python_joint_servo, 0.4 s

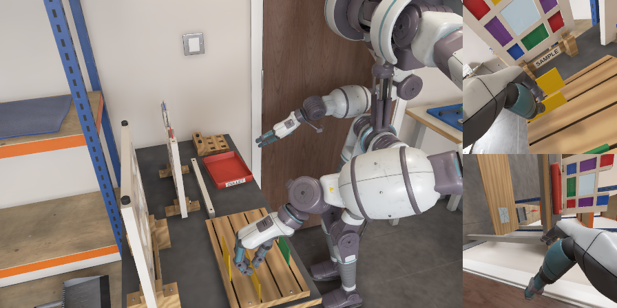R joints -38 6 -5 134 -28 -38 -25, 299 -269 -20, 37 -63 -69, 86 52 -1, 119, tips 21 -14 152, 30 130 154, 6 130 154. L joints 14 82 -39 112 25 -37 68, 534 510 57, 9 1 -100, -99 -13 -9, 0, tips 22 -52 152, 31 -70 152, 5 -71 155. Torso joints 568. Base. Camera 643 1110 774, -9 -85 -53, -99 13 -4
right.servo_j([-0.672, 0.109, -0.082, 2.343, -0.489, -0.659, -0.443])
right.gripper.move(0.119)
right.move_thumb(0.021, -0.014, 0.152)
right.move_index(0.030, 0.130, 0.154)
right.move_middle(0.006, 0.130, 0.154)
left.servo_j([0.242, 1.434, -0.687, 1.957, 0.433, -0.638, 1.186])
left.gripper.move(0.000)
left.move_thumb(0.022, -0.052, 0.152)
left.move_index(0.031, -0.070, 0.152)
left.move_middle(0.005, -0.071, 0.155)
torso.move(0.568)
base.move(0.000, 0.000, 0.000)

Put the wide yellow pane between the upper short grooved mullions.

right.servo_j([-0.672, 0.109, -0.082, 2.343, -0.488, -0.659, -0.443])
right.move_middle(0.006, 0.130, 0.155)
left.servo_j([0.250, 1.461, -0.679, 1.981, 0.460, -0.646, 1.182])
left.move_thumb(0.026, -0.078, 0.140)
left.move_index(0.030, -0.054, 0.144)
left.move_middle(0.007, -0.064, 0.152)
